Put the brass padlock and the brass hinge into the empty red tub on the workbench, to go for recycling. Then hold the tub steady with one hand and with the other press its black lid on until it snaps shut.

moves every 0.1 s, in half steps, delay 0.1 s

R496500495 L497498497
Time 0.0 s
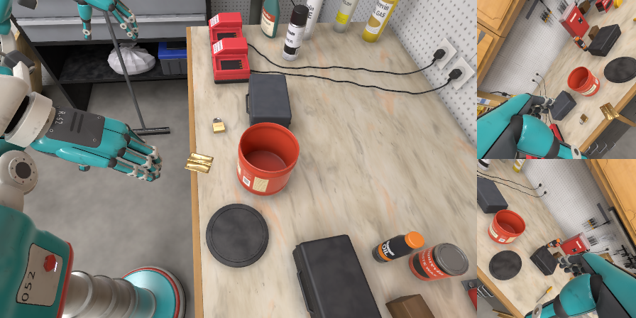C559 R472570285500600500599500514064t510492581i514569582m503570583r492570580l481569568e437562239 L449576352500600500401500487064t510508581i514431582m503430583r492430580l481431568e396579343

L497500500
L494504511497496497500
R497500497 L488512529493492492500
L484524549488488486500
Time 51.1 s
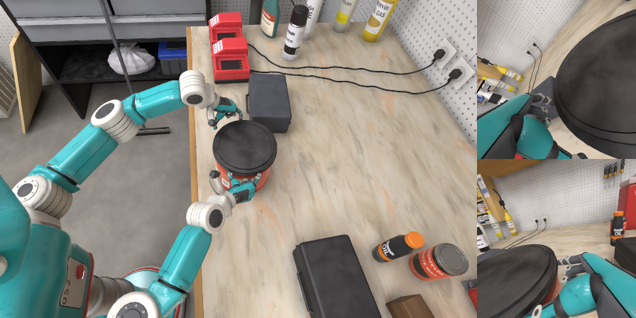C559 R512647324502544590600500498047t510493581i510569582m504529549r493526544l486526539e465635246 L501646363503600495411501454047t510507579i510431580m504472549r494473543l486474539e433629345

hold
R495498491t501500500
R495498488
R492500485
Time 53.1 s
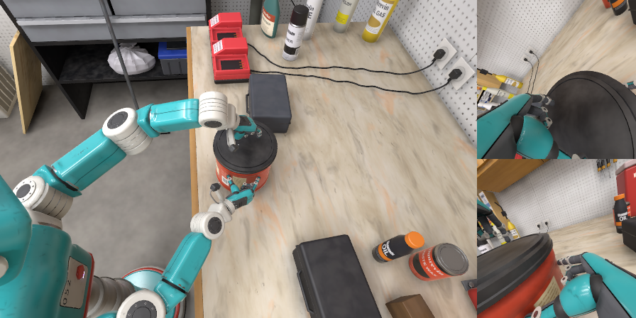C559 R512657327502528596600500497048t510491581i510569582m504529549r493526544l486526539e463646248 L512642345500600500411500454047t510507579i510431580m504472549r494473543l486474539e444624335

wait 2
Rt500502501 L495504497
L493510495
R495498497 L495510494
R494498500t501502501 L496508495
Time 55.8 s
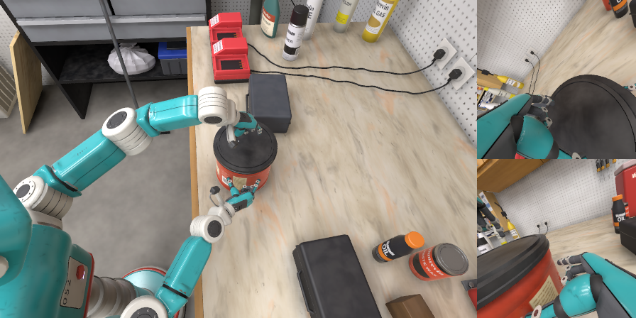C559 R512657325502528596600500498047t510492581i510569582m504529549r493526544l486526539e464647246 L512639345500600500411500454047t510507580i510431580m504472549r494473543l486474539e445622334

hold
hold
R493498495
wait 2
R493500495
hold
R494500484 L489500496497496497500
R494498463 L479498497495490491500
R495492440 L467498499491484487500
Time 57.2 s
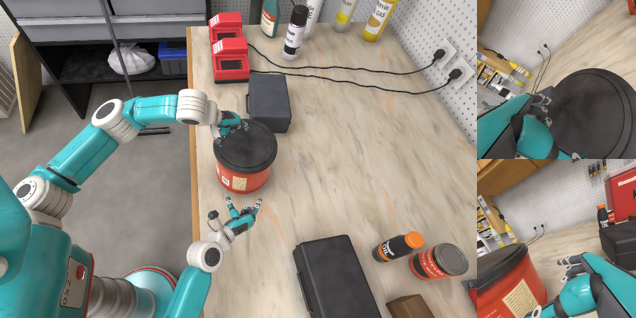C559 R512653308503528596600500497047t510492581i510569582m504529549r493526544l486526539e469647229 L503638346515599492422507438047t510507580i510431580m504472549r494473543l486474539e435626344

R502484448 L453498504487474479500
R501490467 L454498503486474481500
L454498503486476481500
R498498494 L457502503487476479500
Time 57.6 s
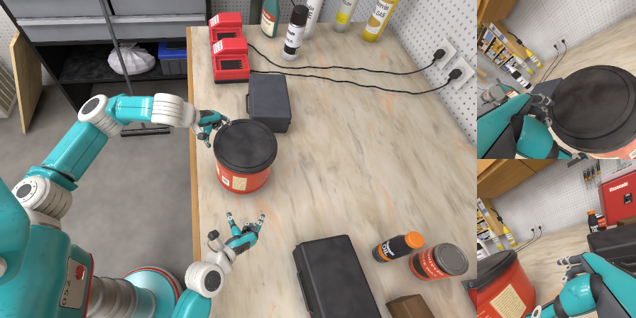C559 R513651299502528596600500498047t510492581i510569582m504529549r493526544l486526539e469644218 L494638346532594487437511423047t510507580i510431580m504472549r494473543l486474539e425629350

L462506502487474479500
L467514499487474479500
L475524498486474481500
L483536499486474481500
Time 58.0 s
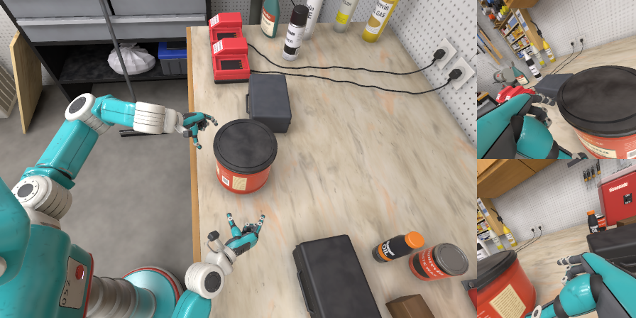C559 R513650298502528596600500498047t510492581i510569582m504529549r493526544l486526539e469644218 L487640347549586486454511412047t510507580i510431580m504472549r494473543l486474539e415632353

R496500498 L493548498487474479500
L499556496487474479500
L502560496487474479500
L503560497487474479500
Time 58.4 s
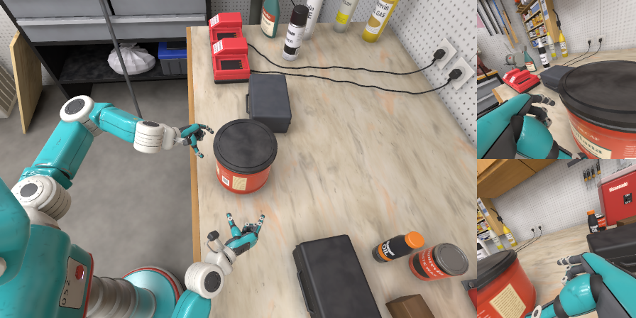C559 R513651298502528596600500498047t510492581i510569582m504529549r493526544l486526539e469644218 L487651347563576489474508404047t510507580i510431580m504472549r494473543l486474539e411634353

L505558496487476479500
L503550495488478484500
L502540496491484487500
L500524497495490491500
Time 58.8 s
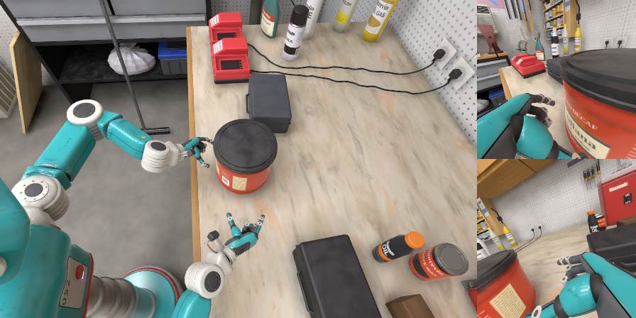C559 R513651298502528596600500498047t510492581i510569582m504529549r493526544l486526539e469644218 L488663347574566494491501400047t510507580i510431580m504472549r494473543l486474539e412638353

L497510497
L496500498500498500500
hold
L499498498
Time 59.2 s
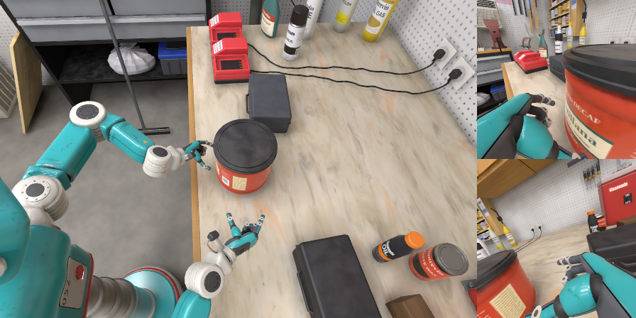C559 R513651298502528596600500498047t510492581i510569582m504529549r493526544l486526539e469644218 L488665347576564495494500400047t510507580i510431580m504472549r494473543l486474539e413639353

hold
hold
R500498500
hold
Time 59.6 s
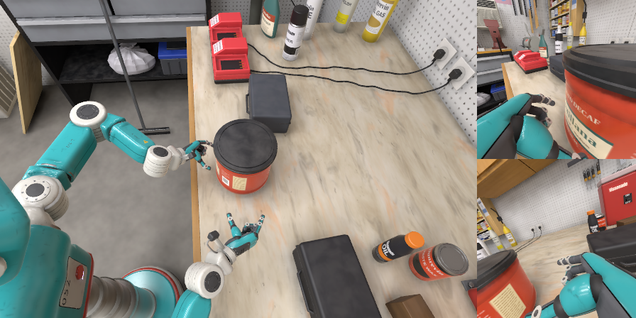C559 R513651298502528596600500498047t510492581i510569582m504529549r493526544l486526539e469644218 L489665347576564495494500400047t510507580i510431580m504472549r494473543l486474539e413639353

hold
hold
L509498495e517496498
L523496493
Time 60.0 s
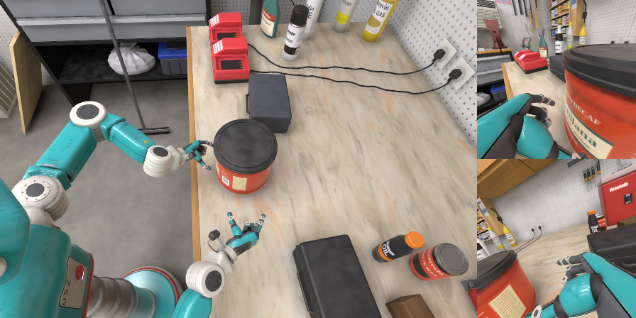C559 R513651299502528596600500498047t510492581i510569582m504529549r493526544l486526539e469644218 L489665347576564495494500400047t510507580i510431580m504472549r494473543l486474539e413639353

L534496494
L540498497
L541498498
L544498499
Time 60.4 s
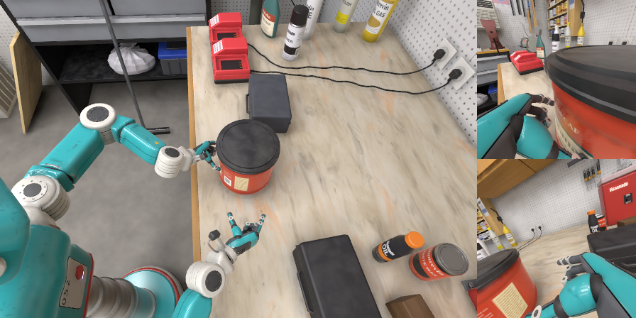C559 R513651299502528596600500498047t510492581i510569582m504529549r493526544l486526539e469644218 L497665347576565495494500400047t510508580i510430580m504472549r494473543l486474539e420639352

L546498497
L546498497
L546498497
L544498499
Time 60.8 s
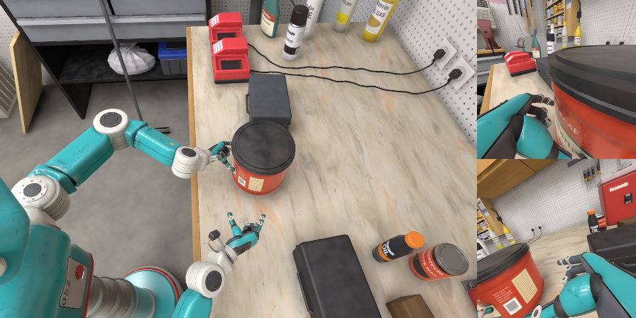C559 R513651299502528596600500498047t510492581i510569582m504529549r493526544l486526539e469644218 L507665347576565495494500400047t510508580i510430580m504472549r494473543l486474539e428640349

L541498498
L537498500
L520498498
L506498498
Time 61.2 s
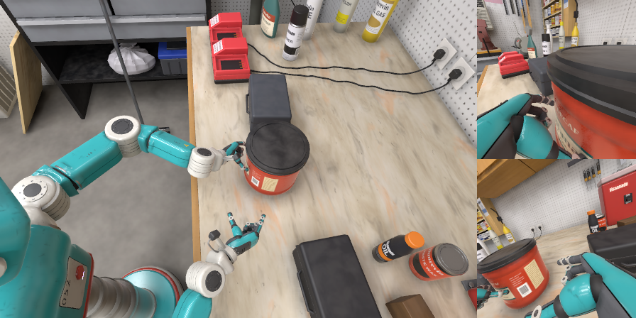C559 R513651299502528596600500498047t510492581i510569582m504529549r493526544l486526539e469644218 L516665347576565495494500400047t510508580i510430580m504472549r494473543l486474539e436641344

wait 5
L499498498
hold
Lt501500500
hold
hold
L473496500e485492510
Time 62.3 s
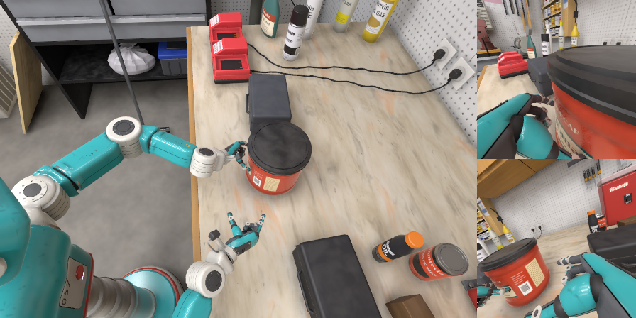C559 R513651299502528596600500498047t510492581i510569582m504529549r493526544l486526539e469644218 L516665347576564495494500400047t510508579i510431580m504472549r494473543l486474539e437641344

L448490501
L431476500
L428466500t499500500
L439466500
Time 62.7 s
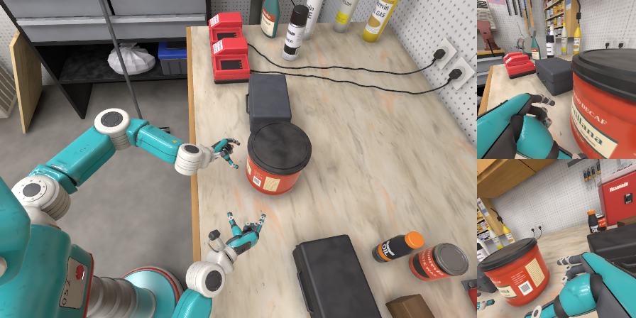C559 R513651299502528596600500498047t510492581i510569582m504529549r493526544l486526539e469644218 L506662348576564495494500400047t511508579i510431580m504472549r494473543l486474539e429639348

L456474499
L476486497
hold
L497498497
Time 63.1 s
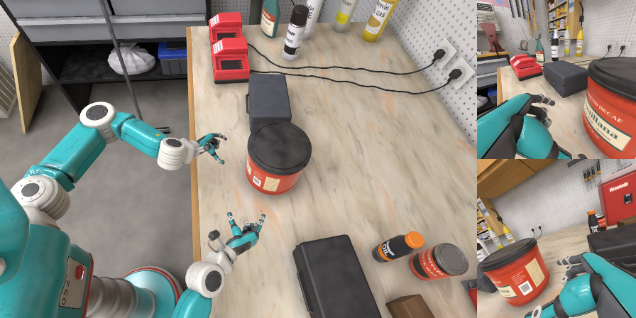C559 R513651299502528596600500498047t510492581i510569582m504529549r493526544l486526539e469644218 L498657348576564495494500400047t510508579i510431580m504472549r494473543l486474539e421637351

hold
hold
hold
hold
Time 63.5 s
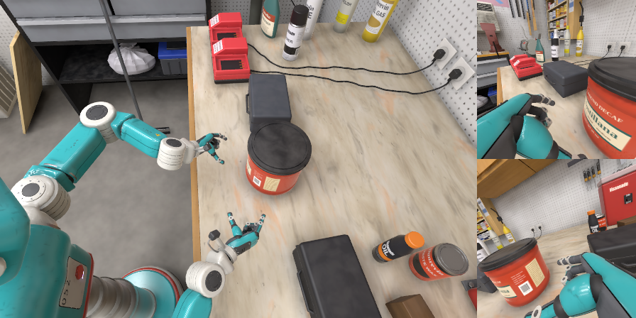C559 R513651299502528596600500498047t510492581i510569582m504529549r493526544l486526539e469644218 L498657348576564495494500400047t510508579i510431580m504472549r494473543l486474539e421637351

hold
hold
hold
hold
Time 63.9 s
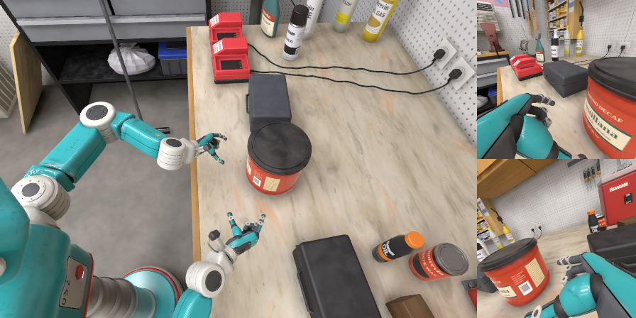C559 R513651299502528596600500498047t510492581i510569582m504529549r493526544l486526539e469644218 L498657348576564495494500400047t510508579i510431580m504472549r494473543l486474539e421637351

done
